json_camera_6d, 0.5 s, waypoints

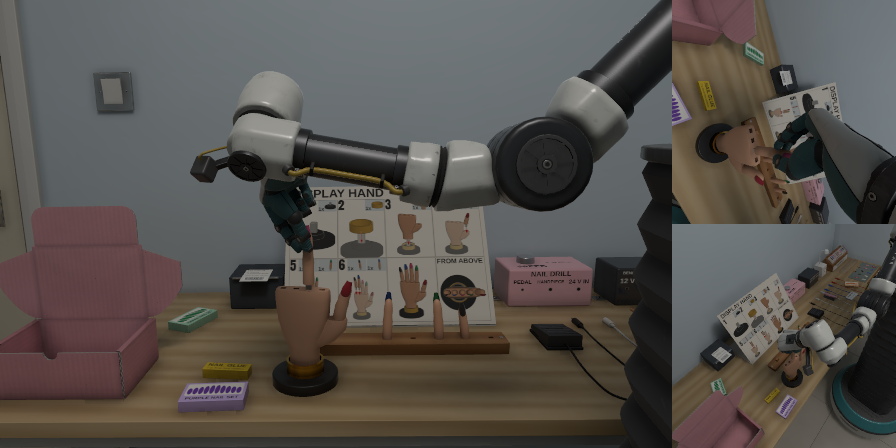R -50 27 750, 43 86 29, -41 -10 91, 7, tips 16 33 124, 23 53 125, 6 58 126, -9 40 64, -22 39 57. Base. Camera 387, -2 -98 -18
{"arm": {"position": [-0.050, 0.027, 0.750], "rotation": [-0.804, 0.508, -0.308, -0.410, -0.100, 0.907], "gripper": 0.007, "thumb": [0.016, 0.033, 0.124], "index": [0.023, 0.053, 0.125], "middle": [0.006, 0.058, 0.126], "ring": [-0.009, 0.040, 0.064], "little": [-0.022, 0.039, 0.057]}, "base": [0.000, 0.000, 0.000]}

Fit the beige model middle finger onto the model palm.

{"arm": {"position": [-0.050, 0.037, 0.752], "rotation": [-0.807, 0.506, -0.306, -0.409, -0.104, 0.907], "gripper": 0.004, "thumb": [0.015, 0.034, 0.124], "index": [0.024, 0.052, 0.125], "middle": [0.006, 0.055, 0.125], "ring": [-0.010, 0.040, 0.064], "little": [-0.021, 0.039, 0.057]}, "base": [0.000, 0.000, 0.000]}
